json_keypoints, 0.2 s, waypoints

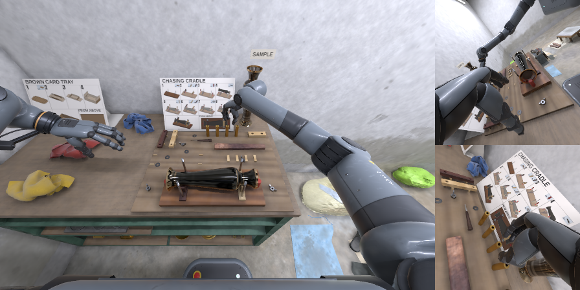R 739 -65 137, 0 0 -100, 77 64 0, 33, tips 16 22 123, 26 72 125, 6 71 125, -13 40 66. L 456 387 225, 4 -25 -97, -17 95 -26, 96, tips 17 10 123, 29 -103 125, 6 -104 125, -18 -103 121. Base. Head 0 47. Camera 129 0 601, 68 0 -73, 0 -100 0
{"right": {"points": [738.6, -65.0, 256.7, 718.4, -81.9, 136.6, 759.3, -47.6, 136.7], "thumb": [16.3, 21.9, 123.4], "index": [25.8, 72.2, 124.9], "middle": [5.6, 71.4, 124.8], "ring": [-13.1, 40.4, 66.5]}, "left": {"points": [451.2, 417.8, 340.9, 446.2, 442.5, 210.1, 465.7, 332.1, 239.9], "thumb": [17.3, 10.2, 122.8], "index": [28.7, -102.8, 124.6], "middle": [5.6, -103.5, 124.6], "ring": [-17.7, -103.4, 121.2]}, "base": [0.0, 0.0, 0.000], "head": [0.001, 0.821]}

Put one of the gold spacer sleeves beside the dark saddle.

{"right": {"points": [743.9, -56.7, 217.5, 724.2, -73.7, 97.4, 764.9, -39.0, 97.7], "thumb": [16.3, 21.6, 123.4], "index": [25.8, 72.1, 124.9], "middle": [5.6, 71.4, 124.9], "ring": [-13.1, 40.4, 66.6]}, "left": {"points": [452.4, 418.2, 340.4, 447.4, 442.9, 209.5, 466.9, 332.5, 239.3], "thumb": [17.2, 10.2, 123.0], "index": [29.2, -102.8, 124.9], "middle": [5.6, -103.7, 124.6], "ring": [-18.0, -103.1, 121.2]}, "base": [0.9, 0.0, 0.000]}
